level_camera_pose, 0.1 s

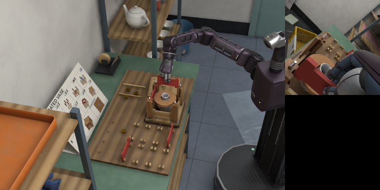R 88 1262 1524, -4 100 -3, -24 -4 -97, 4, tips 12 32 105, 20 48 105, 6 48 105, -8 36 47, -18 35 43. Base. Camera 1468, -3 67 74, 100 4 0
R522816631496600497476496403004t500500500i500500500m500500500r500500500l500500500 B500500500

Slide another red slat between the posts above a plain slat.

R522816631497600498477498403000t500512496i499496498m500493497r500499500l501499501
